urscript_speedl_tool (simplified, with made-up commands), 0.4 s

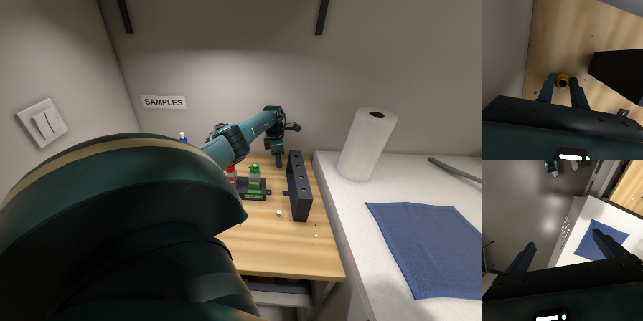R 378 179 3, 0 100 0, -50 0 87, 110. L 151 523 666, 20 98 -1, -4 0 -100, 29. Base. Head 60 38. Camera 1418, 0 61 79, 100 0 0

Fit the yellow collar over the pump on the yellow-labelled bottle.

right: speedl(in_tool([0.000, 0.000, 0.000, 0.00, 0.00, 0.00]), a=5)
right: rq_move(0)
left: speedl(in_tool([0.006, 0.003, -0.055, 0.01, 0.00, -0.06]), a=5)
left: rq_move(197)
set_base([0.000, 0.000, 0.000])
set_head([0.00, 0.00])
